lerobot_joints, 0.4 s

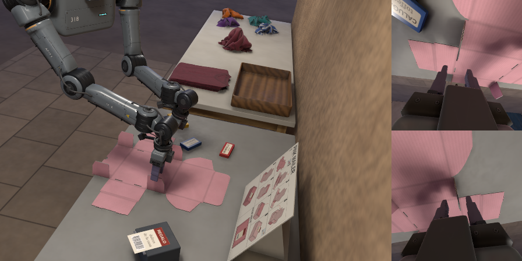R joints 32 -10 -16 50 0 -88 -4, 559 -73 87, -8 -4 -100, 39 -92 0, 44. L joints 11 -6 -12 81 23 -111 14, 426 126 107, -31 -14 -94, 39 -92 0, 44. Torso joints 576. Base. Camera 1333 -995 1013, -48 71 -51, 78 62 12
{"right_j1.pos": 31.5, "right_j2.pos": -9.8, "right_j3.pos": -16.4, "right_j4.pos": 49.9, "right_j5.pos": 0.4, "right_j6.pos": -87.9, "right_j7.pos": -4.4, "right_grip.pos": 47, "left_j1.pos": 11.4, "left_j2.pos": -6.2, "left_j3.pos": -11.5, "left_j4.pos": 80.9, "left_j5.pos": 22.9, "left_j6.pos": -111.1, "left_j7.pos": 13.6, "left_grip.pos": 47, "t1.pos": 576.3, "forward.pos": 0.0, "left.pos": 0.0, "turn_left.pos": 0.0}

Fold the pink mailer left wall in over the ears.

{"right_j1.pos": 35.3, "right_j2.pos": -10.9, "right_j3.pos": -15.7, "right_j4.pos": 36.1, "right_j5.pos": 0.3, "right_j6.pos": -78.1, "right_j7.pos": -4.3, "right_grip.pos": 4, "left_j1.pos": 11.3, "left_j2.pos": -6.2, "left_j3.pos": -11.6, "left_j4.pos": 81.0, "left_j5.pos": 22.9, "left_j6.pos": -111.1, "left_j7.pos": 13.7, "left_grip.pos": 47, "t1.pos": 576.3, "forward.pos": 0.1, "left.pos": 0.0, "turn_left.pos": 0.0}
